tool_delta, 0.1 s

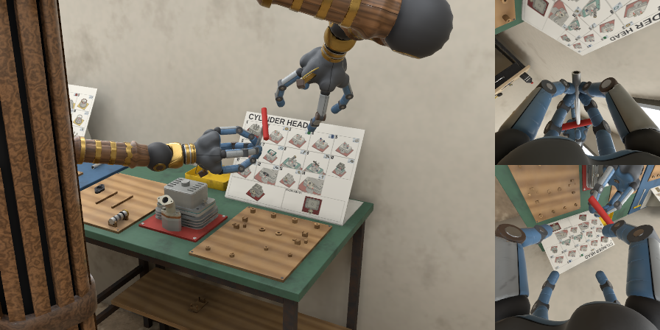R 163 412 1497, -23 83 51, -5 -53 85, 129, tips 0 -75 179, 74 0 179, 0 74 179, -74 0 179. L 22 565 1587, 96 0 27, -27 17 95, 10, tips 0 15 177, 14 -4 177, 2 -15 177, -12 3 175. Base. Camera 807, 0 36 93, 100 0 0

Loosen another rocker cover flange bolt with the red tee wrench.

R502500501500500500501t500500500i500500500m500500500r500500500 L500500500500500500490t505478484i465521471m482535471r527479478 B500500500
